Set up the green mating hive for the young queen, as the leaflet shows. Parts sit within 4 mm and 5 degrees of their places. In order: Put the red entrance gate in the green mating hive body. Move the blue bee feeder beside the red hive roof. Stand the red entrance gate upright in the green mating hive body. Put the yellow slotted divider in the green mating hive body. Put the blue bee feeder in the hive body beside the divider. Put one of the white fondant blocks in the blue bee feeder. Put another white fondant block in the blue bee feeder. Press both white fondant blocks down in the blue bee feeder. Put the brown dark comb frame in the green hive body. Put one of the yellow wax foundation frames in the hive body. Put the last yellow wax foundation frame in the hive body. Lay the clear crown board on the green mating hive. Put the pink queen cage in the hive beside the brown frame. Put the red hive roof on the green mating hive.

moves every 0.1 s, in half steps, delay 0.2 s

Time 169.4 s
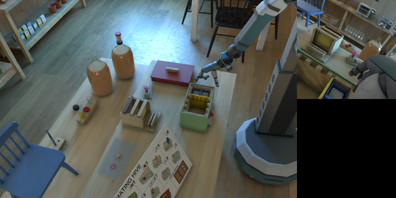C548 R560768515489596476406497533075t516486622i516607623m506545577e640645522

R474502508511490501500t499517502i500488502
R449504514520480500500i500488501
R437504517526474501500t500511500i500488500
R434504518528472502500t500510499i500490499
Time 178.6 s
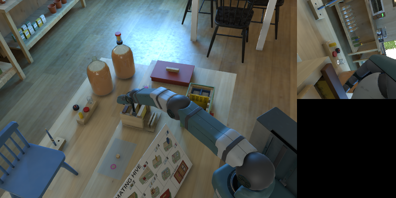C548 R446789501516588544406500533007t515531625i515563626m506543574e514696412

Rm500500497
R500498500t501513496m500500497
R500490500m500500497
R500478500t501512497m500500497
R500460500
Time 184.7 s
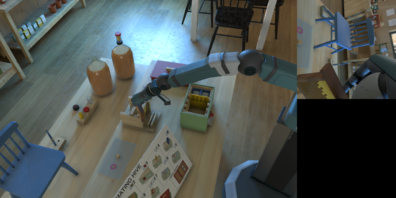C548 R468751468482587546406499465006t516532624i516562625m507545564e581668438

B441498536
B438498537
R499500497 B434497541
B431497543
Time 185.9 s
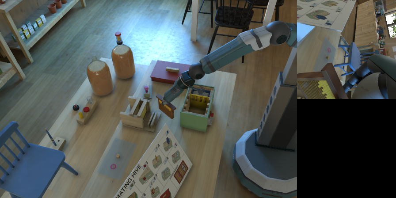C548 R503751470467587536425499434006t516532624i516562625m507545564e618668482

B423496547
B423497546
B425497544
B427497544
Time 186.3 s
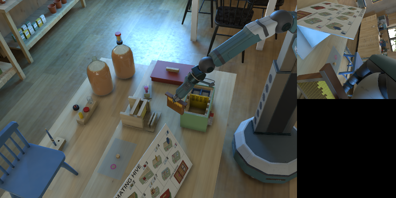C548 R516751474462587531435499424006t516532624i516562625m507545564e629668502

B430497544
B432497541
B434497539
B438498537
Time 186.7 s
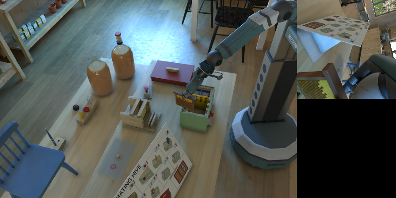C548 R528751480458587526446499416006t516532624i516562625m507545564e636668523

B442498534
B445498532
B450498530
R499500502 B454499526
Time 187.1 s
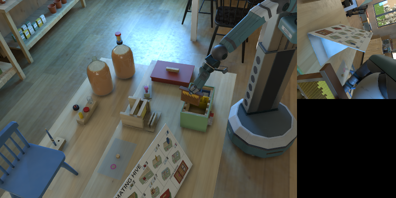C548 R537751486456587521455499410006t516532624i516562625m507545564e639668541

B459499522
B464499520
B469499518
R500498500 B474500514
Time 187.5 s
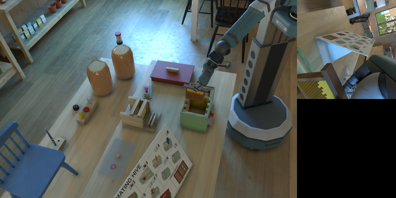C548 R542751491454587518463499407006t516532624i516562625m507545564e640668555

B479500510
B485500508
B491500506
hold
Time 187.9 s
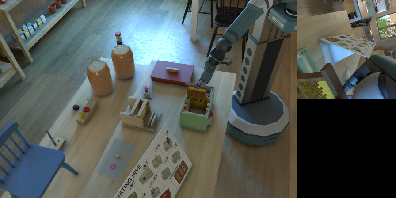C548 R545751495453587516466499406006t516532624i516562625m507545564e640668563

hold
hold
R502516486500498500500 B500500500
R504530473
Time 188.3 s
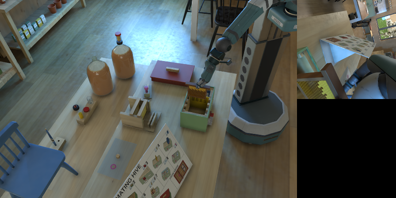C548 R545751495453587516467499406006t516532624i516562625m507545564e640668565

R504538477500498500500
R501530489
R501516498
hold
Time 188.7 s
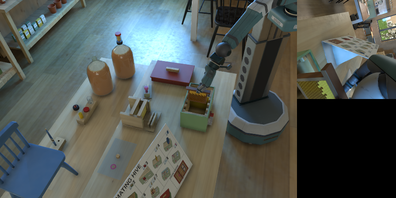C548 R545757492453587515468499405006t516532624i516562625m507545564e639673563

hold
hold
hold
R500504500501500498500
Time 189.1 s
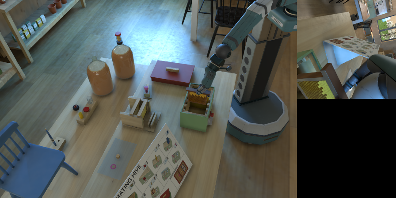C548 R545758491453587515468499405006t516532624i516562625m507545564e639675562

R501508498502502496500t502513496i502489497m500501499
R499512497
R499512497
R500514500501500498500
R500514500
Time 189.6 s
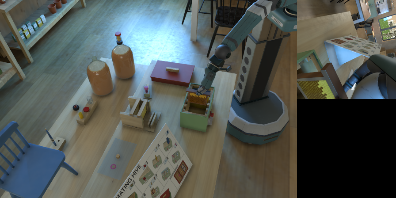C548 R545760491455588516468500405006t516532624i516562625m507545563e639677562

R500520500
R502532501
R502546501
R500554500
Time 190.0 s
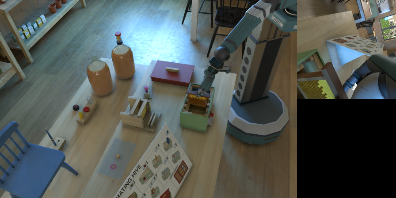C548 R545763491455588516468501405006t516533624i516563625m507546563e638680561

R500556500
R500556500
R500550500
R500544500
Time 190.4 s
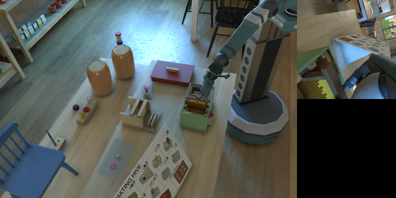C548 R545774491456588516467501405006t516533624i516563625m507546563e637687561

R500532500
R502522501
R502516501
R502516501
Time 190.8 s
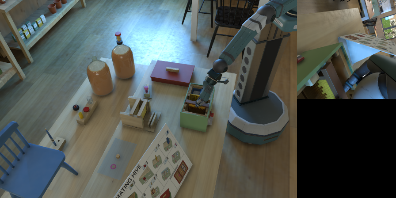C548 R545783491456588516467501405006t516533624i516563625m507546563e637695560

R500512500
hold
hold
Rt501509497i501491497
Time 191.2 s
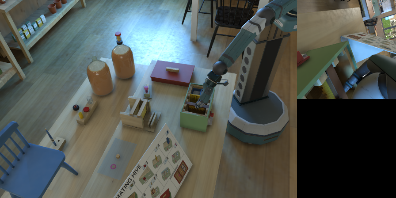C548 R545786491455588516467501405006t516533624i516562625m507546563e637698560

Rt500503499i500497499
Rt500499500i500501500
Rt500497500i500503500
R500500500t500497500i500503500
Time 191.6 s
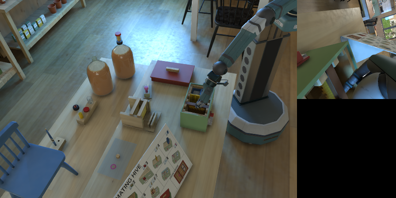C548 R545786491455588516467501405007t516532624i516562625m507546563e637698560

hold
R500498500t500498500m500499503
R500490500m500499506
R500478500t499497500i499502500
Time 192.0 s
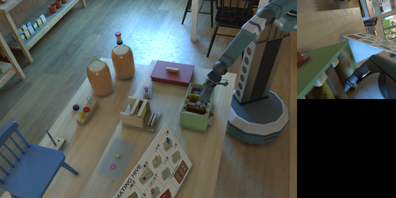C548 R545786491455588516467501405012t516529624i516566625m507546563e637698560

R502460501m500500506
R504448495498502499500m499501503
R522444475493506492500m500500502
R545450455487512485500m500500502
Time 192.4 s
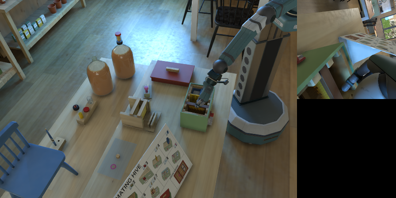C548 R545782491455588516468501405014t515526624i515568625m507544569e637694560

R565468435483516479500m500500502
R575486427480520476500
R582500426480520471500m500500502
R584500426482522472500
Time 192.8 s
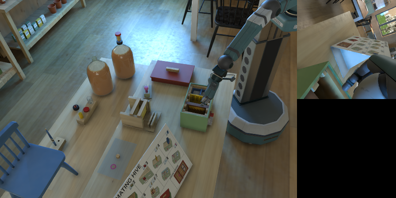C548 R554772483464593512461496408016t515526624i515568625m507544572e640685558

R587498430482522472500
R589498431481522474500m500499501
R592500434484522473500
R595500438485522471500
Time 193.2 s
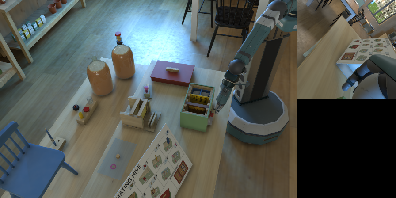C548 R571772468485599503446494416016t515526624i515568625m507544574e646684552

R597500441485524471500
R592500448486522474500
R560500466492514483500
hold
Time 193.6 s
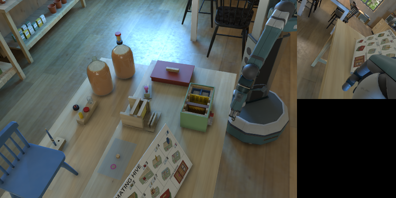C548 R591772455504600492432497427015t515526624i515568625m507543574e653682546

hold
hold
hold
B503500496
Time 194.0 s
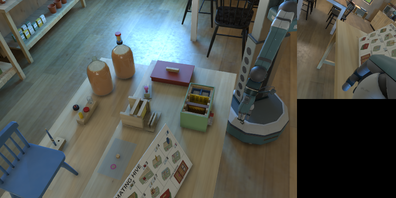C548 R599772450511599488428500431015t515526624i515568625m507543574e656682544

B510500490
B518500481
R502502496 B526499474
R501500498 B533499466
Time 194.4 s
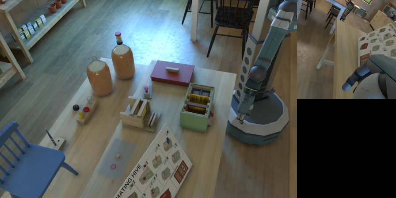C548 R597772451511599488427500432015t515526624i515568625m507543574e656682543

R497500501 B540499459
B546498453
R498502499 B553497446
B558497441
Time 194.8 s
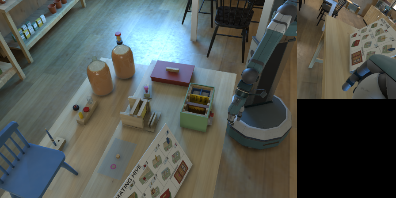C548 R584772448510599487421500439015t515526624i515568625m507543574e651682535

B563497437
R500500500 B566496431
B570495427
B573495424
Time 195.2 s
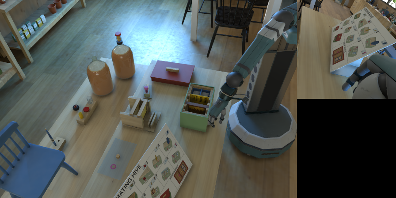C548 R560772447507599486412500453015t515526624i515568625m507543574e640682522

R498502499 B574495425
B575494423
R498500504 B576494421
B575494423
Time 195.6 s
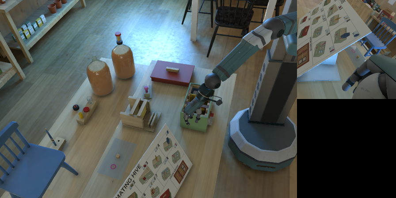C548 R530772452504599485404500473015t515526624i515568625m507543574e624682508

B574494426
B572495428
B569495431
B565495433
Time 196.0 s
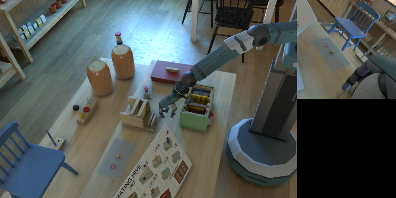C548 R499772464501599484400500496015t515526624i515568625m507543574e604682497

B561496437
R500500500 B556496444
B550497450
R502498501 B544497455
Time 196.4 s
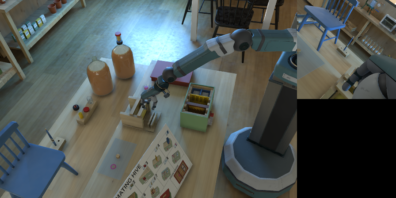C548 R476772480498599484401500516015t515526624i515568625m507543574e585682491

B538498464
R500498500 B531498471
B524499479
B516499486
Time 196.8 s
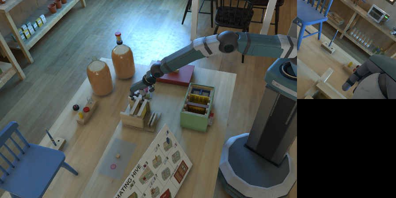C548 R461772494495599485404500529015t515526624i515568625m507543574e571682490

R503498499 B508499494
hold
R503498499
hold
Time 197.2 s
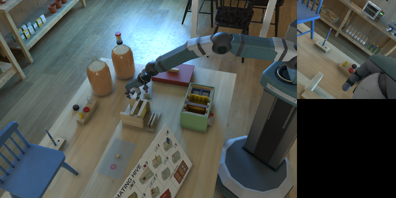C548 R456772497495599485406500533015t515526624i515568625m507543574e566682489

hold
hold
hold
hold
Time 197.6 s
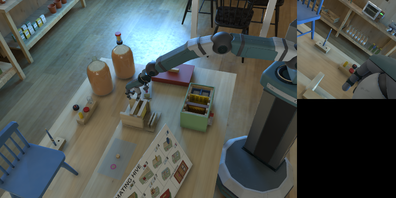C548 R456772497495599485406500533015t515526624i515568625m507543574e566682489

hold
hold
R502526501 B500500500
R501552503
